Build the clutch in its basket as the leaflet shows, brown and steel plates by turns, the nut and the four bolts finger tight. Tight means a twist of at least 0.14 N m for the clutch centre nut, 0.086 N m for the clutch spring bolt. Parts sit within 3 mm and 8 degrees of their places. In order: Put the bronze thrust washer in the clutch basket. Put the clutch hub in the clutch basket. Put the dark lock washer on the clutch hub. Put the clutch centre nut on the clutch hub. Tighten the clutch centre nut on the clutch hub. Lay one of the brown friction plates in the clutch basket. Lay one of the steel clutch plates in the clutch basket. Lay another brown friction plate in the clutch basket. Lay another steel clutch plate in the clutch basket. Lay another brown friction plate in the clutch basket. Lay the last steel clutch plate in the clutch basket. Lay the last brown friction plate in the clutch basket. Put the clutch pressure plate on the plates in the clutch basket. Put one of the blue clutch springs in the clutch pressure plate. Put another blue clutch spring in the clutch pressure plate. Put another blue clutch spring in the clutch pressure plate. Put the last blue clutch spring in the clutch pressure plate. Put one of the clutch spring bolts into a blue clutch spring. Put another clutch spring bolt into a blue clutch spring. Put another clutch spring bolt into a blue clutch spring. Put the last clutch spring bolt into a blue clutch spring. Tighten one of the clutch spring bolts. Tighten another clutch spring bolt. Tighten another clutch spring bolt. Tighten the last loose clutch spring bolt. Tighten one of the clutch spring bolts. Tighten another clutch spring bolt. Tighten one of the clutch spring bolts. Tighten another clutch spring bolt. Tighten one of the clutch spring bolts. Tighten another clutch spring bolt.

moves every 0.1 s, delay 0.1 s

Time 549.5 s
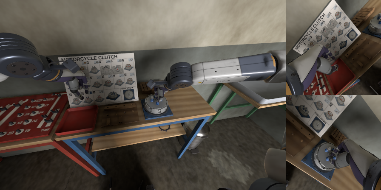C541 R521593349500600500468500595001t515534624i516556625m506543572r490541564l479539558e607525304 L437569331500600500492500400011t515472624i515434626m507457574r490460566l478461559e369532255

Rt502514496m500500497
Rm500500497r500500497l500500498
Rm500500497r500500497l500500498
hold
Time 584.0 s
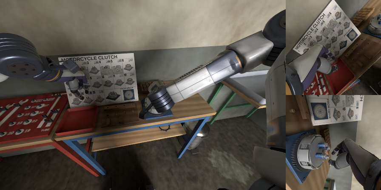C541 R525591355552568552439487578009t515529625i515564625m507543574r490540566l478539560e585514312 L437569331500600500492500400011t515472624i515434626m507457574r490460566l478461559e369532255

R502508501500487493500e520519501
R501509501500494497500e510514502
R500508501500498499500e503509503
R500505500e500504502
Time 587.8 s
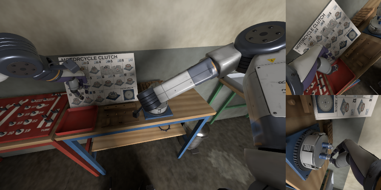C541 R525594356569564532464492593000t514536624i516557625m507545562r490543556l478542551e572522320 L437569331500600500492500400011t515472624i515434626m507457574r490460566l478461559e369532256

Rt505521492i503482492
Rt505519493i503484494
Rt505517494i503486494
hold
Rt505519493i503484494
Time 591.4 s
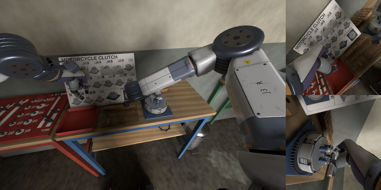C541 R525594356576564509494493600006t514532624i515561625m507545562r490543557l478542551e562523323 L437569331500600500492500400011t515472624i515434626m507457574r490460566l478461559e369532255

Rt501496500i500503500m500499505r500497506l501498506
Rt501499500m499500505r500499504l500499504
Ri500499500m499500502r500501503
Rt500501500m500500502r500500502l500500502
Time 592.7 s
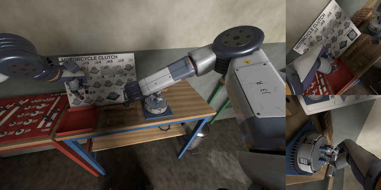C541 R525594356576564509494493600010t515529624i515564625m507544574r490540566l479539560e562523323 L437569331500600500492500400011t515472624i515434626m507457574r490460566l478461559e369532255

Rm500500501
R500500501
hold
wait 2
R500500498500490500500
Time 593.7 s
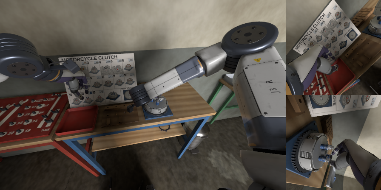C541 R525594356573564523476493597010t515529624i515564625m507544574r490540566l479539560e567521321 L437569331500600500492500400011t515472624i515434626m507457574r490460566l478461559e369532256

hold
hold
hold
hold
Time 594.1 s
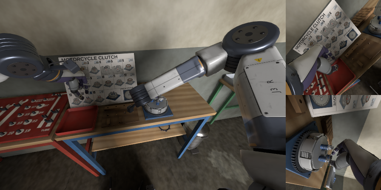C541 R525594356573564523476493597010t515529624i515564625m507544574r490540566l479539560e567521321 L437570331500600500492500400011t515472624i515434626m507457574r490460566l478461559e369532255

hold
R499501501501500500500t500505500i500495500
R500502501
Rt500505500i500495500
Rt501500500i501495500
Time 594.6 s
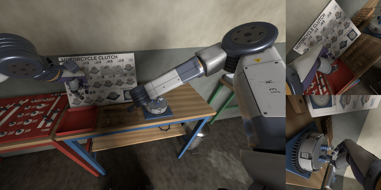C541 R525594356573564523476492597006t514532625i515561626m507544574r490540566l479539560e567522321 L437570331500600500492500400011t515472624i515434626m507457574r490460566l478461559e369532255

Ri501495500
Rt501502499i500499499
Rt501511497i501493497m500500499r500500499l500500499
R500500500500502500500m500500498r500500498l500500498
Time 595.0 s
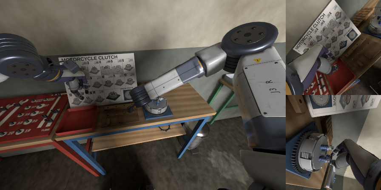C541 R525594356573564523476492597004t514531625i516558626m507544574r490540566l479539560e567522321 L437570331500600500492500400011t515472624i515434626m507457574r490460566l478461559e369532255

R500500501500509500500m500500497r500500497
R499501502500516500500t502509498i501492498l500501498
R499501503500519500500t502510497i501491497m500500497r500501498l500501498e479503503
R499500503500519500500t503511497i502490497m500500497r500500497l501501498e476496500
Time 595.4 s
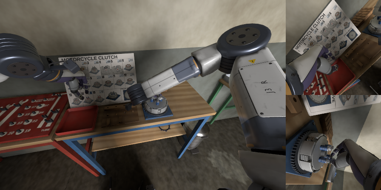C541 R525594356575564515488492599001t514535624i516557625m507544572r490540564l479539558e564523322 L437569331500600500492500400011t515472624i515434626m507457574r490460566l478461559e369532256

R500500501500512500500t504512496i502490496m500500497r500500497l500501498
R500500500500505500500t504514496i502489496m500500497r500500497l500501498
Ri502488496
Rt504515495i502487495r499501499
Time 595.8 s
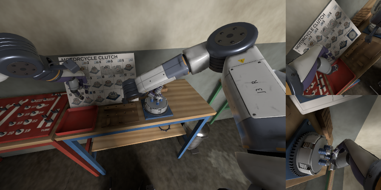C541 R525594356577564501506492599001t513535624i516557625m507544568r490540561l478541555e558522322 L437569331500600500492500400011t515472624i515434626m507457574r490460566l478461559e369532255

Rt504516494i502485494
Rt504517494i502484494
Rt505518493i503483493
Rt505520493i503482493m500500499r500501499l501500499
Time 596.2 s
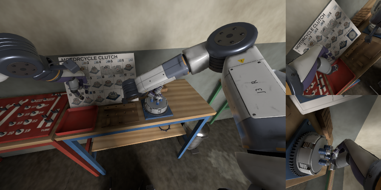C541 R525594356577564501506492599000t513535624i516557625m507544567r490541560l478541554e558522322 L437569331500600500492500400011t515472624i515434626m507457574r490460566l478461559e369532255

Rt505517494i503485494m500501498r500501498l500500498
R500501501500505500500t505521492i503480491m500500497l500501498
R500501502500513500500t505516494i503485494m500500497r500501498l500501498
R499502503500518500500t504519493i500483493m500500498r500501498
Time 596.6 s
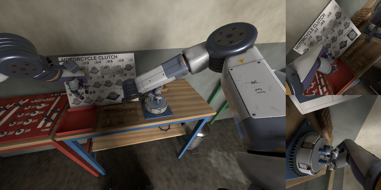C541 R525594357577564499508491599000t515535624i519556625m507545565r490542558l478541553e557522322 L437569331500600500492500400011t515472624i515434626m507457574r490460566l478461559e369532256

R498506503499520501500t501522491i495482492
R499503503499516500500t503525490i500477489m500501499l500500499
R500502501499508500500t505526489i501476488
Rt507525489i499476487
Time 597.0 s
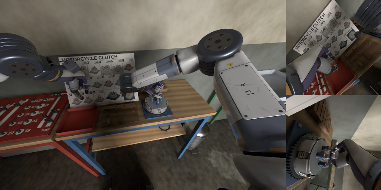C541 R525593357574564479534491594000t511545621i521554625m507545563r490543556l478542551e552526324 L437569331500600500492500400011t515472624i515434626m507457574r490460566l478461559e369532256

Rt507519491i501476487m500500501
Rt509520490i503475486l501499501
Rt510521489
Rt511523488i505474485
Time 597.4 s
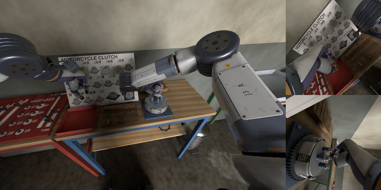C541 R525594357574564478535491593000t508544621i517553624m507545564r490543556l478541552e552526324 L437569331500600500492500400011t515472624i515434626m507457574r490460566l478461559e369532255

hold
Rt511524487i505472484l500501500
R500499499500500500500t511526486i506472483m500500499
hold
hold
hold
R500499499
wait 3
Ri505475486l500500499
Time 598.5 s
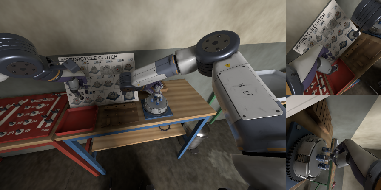C541 R526594357574564478535491593000t508543621i517552623m507545563r490543556l478542551e552526324 L437569331500600500492500400011t515472624i515434626m507457574r490460566l478461559e369532255

Rt505513495i502487495
Rt500499500i500501500l500500501
Rt500497500i500502500l500500501
Rt501495500i500504499
R500500499t503489501i499508500m500499503r500499502l501499502
Rt506486503i498511501m500498504r500497504l501499503
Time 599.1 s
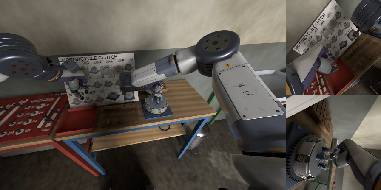C541 R525594357574564478535491593000t507542621i517555624m507545563r490543556l477542552e552526324 L437569331500600500492500400011t515472624i515434626m507457574r490460566l478461559e369532255

Rt508486504m500499508r500498506l501498505
Rt509489503i499503501m499500505r500499503l500499503
Rt505496501m499500503r500500502l500500503
Rt501502500m500500502r500500502l500500502
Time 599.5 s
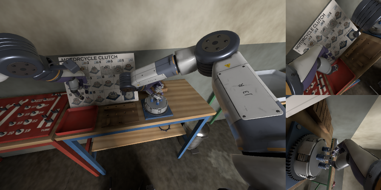C541 R525594357574564478535491593013t515526625i515565625m506544570r490540562l478540556e552526324 L437569331500600500492500400011t515472624i515434626m507457574r490460566l478461559e369532255

Rm500500502
Rt500503500m500500502r500500502
Rt499502500m500500502r500500502l501500501
Rm500500502r500500502
Rm500500502r500500502l501499501
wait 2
R500498499
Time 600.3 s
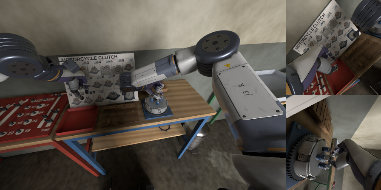C541 R525594357574564478535491593009t515529625i515564625m506543574r490540566l479539559e552526324 L437569331500600500492500400011t515472624i515434626m507457574r490460566l478461559e369532255

R499497498
R499495498
R500494499499498500500
R500495498499489500500
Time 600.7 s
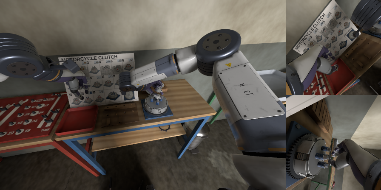C541 R525592357574564479534492594009t515529625i515564625m506543574r490540566l479539559e552525323 L437569331500600500492500400011t515472624i515434626m507457574r490460566l478461559e369532255

R499498497500480500500
R499500496500475500500e512478490
R500500496500476500500e511477489
R500502498500484500500e508486493
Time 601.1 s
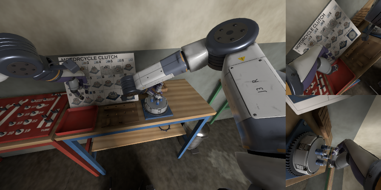C541 R525591356577564500507492599009t515529625i515564625m506543574r490540566l479539559e556520321 L437569331500600500492500400011t515472624i515434626m507457574r490460566l478461559e369532255

R501506500
R501508501
R500508500
hold
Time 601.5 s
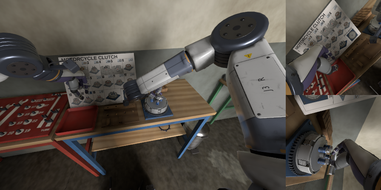C541 R525594356577564507497492600009t515529625i515564625m506543574r490540566l479539559e557518320 L437569331500600500492500400011t515472624i515434626m507457574r490460566l478461559e369532255

hold
hold
Rt501499500
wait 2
Rt501505500i500497500
hold
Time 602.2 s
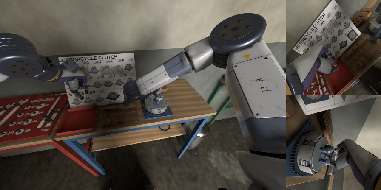C541 R525594356577564507497492600009t514530624i515564625m506543574r490540566l479539559e557518320 L437569331500600500492500400011t515472624i515434626m507457574r490460566l478461559e369532255

R501500500i500496500
Rt501499500i501496501
hold
Ri501495500
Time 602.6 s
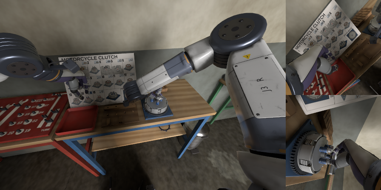C541 R525594356577564507497492600004t514532625i516560625m506543574r490540566l479539559e557518320 L437569331500600500492500400011t515472624i515434626m507457574r490460566l478461559e369532256

R500501500t501510497i501493497m500500499r500500499
R500501500500501500500m500500498r500500498l500500498
R500501501500508500500t501511498m500500497
R500501502500516501500i501493498r500501498
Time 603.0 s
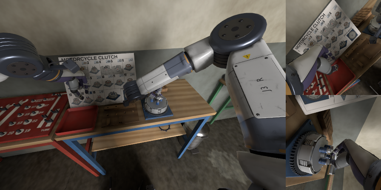C541 R525594356577564506499492600001t514534624i516558625m506543573r490540565l479539558e556518321 L437569331500600500492500400011t515472624i515434626m507457574r490460566l478461559e369532256

R500501503500520500500t502509498i501491497m500500498r500501498l500501499
R500501503500519500500t503510497i502490497l500501499
R500501502500512500500t503511497i502489497m500500498r500500498l500501498
Rt504512496i502489496
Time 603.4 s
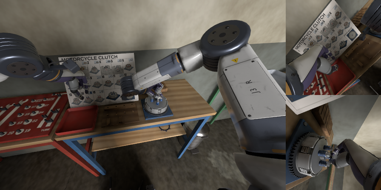C541 R525594357575564486525492597001t513535624i516557625m506543571r490541563l478540557e552522322 L437569331500600500492500400011t515472624i515434626m507457574r490460566l478461559e369532255

Rt504514496i501488496
Rt504516495i502486495m500500499
Rt504517494r500501499
Rt505518494i503484494m500500499l501500499
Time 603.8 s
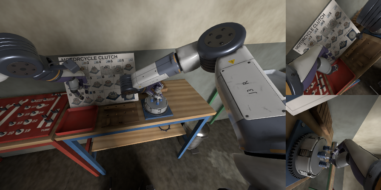C541 R525594357575564485526492596000t513535624i516557625m507543569r490541561l478540555e552522322 L437569331500600500492500400011t515472624i515434626m507457574r490460566l478461559e369532256

Rt505519493i503483493
Rt505520493i503482493m500500499r500500499
Rt505521492i503481492l500500499
R500502501499505500500t505522491i502480491m500501498r500500499
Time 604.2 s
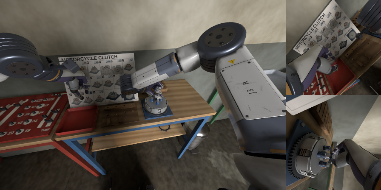C541 R525594357575564485526491596000t514536624i519557625m507544568r490541560l479540554e552522322 L437569331500600500492500400011t515472624i515434626m507457574r490460566l478461559e369532256

R500502502499512500500t504523491i501478490
R499504503499518501500t503524490i499478489r500501499
R499505503499520501500t503526489i499477489l500500499
R500502502499516500500e490507502
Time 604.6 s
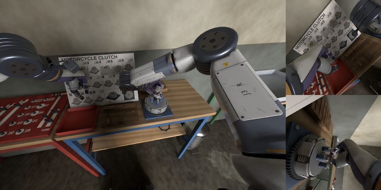C541 R526594357570564469547492588000t513535624i516556625m507545566r490542559l479540554e549526323 L437569331500600500492500400011t515472624i515434626m507457574r490460566l478461559e369532255

R501501501500508500500t508528488i505476489m500500499r499500499
R500501500t508529487i505475488l500501499
Rt508530486r500500499
Rt508531486i505473487m500500499r500500499
